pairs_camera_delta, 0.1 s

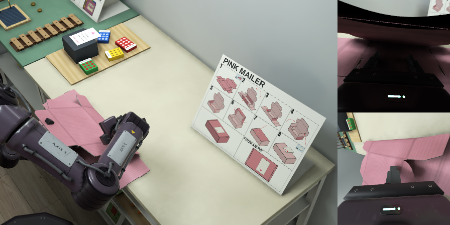R -217 83 1587, -42 12 90, 47 88 10, 0. L -313 74 1689, 74 -23 63, 63 56 -54, 80. Base. Camera 2090, 0 -69 -73

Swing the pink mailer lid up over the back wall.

R: position x=+33 y=-26 z=-5 rotation rx=+2.0 ry=-4.3 rz=+1.3 grip=+1 | L: position x=-3 y=+8 z=+8 rotation rx=-1.7 ry=-1.2 rz=+1.3 | base forward=+0 left=+0 turn_left=+0.0
